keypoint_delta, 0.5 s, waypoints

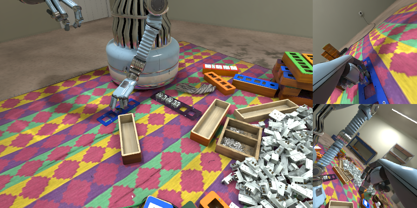R -309 153 682, 29 95 -13, 92 -31 -23, 30, tips 16 66 127, 25 112 127, 6 112 128, -9 62 72, -20 60 63. L -192 572 725, 3 100 5, 56 -5 82, 1, tips 16 -79 126, 25 -95 127, 7 -98 127, -9 -64 58, -22 -62 51. Camera 591, 0 60 80, 100 0 0

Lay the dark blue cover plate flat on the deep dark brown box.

R500500500504498499496501501t500500500i500500500m500500500r500500500l501500500 L503491499507500512492501488t500506500i501490500m500493500r500502513l502502511
